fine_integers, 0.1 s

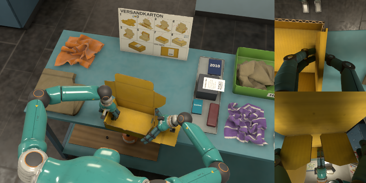R 454 -104 834, 2 79 -61, -100 5 3, 126, tips 0 -100 128, 12 99 131, -12 97 132. L 471 106 828, 0 1 -100, 9 100 1, 12, tips 0 11 141, 12 -18 144, -12 -18 144. Base. Camera -241 -281 2287, 52 16 -84, 22 -97 -5
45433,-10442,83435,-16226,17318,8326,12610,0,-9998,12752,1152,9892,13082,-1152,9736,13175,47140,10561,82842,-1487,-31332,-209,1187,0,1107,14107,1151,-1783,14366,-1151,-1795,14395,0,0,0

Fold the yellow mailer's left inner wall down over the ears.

45356,-10320,83415,-16276,17284,8351,12610,0,-9946,12777,1151,9885,13031,-1152,9900,13036,47231,10578,82945,-1487,-31266,1026,0,0,-493,13507,1151,-583,14066,-1152,-640,14062,-1,-4,0
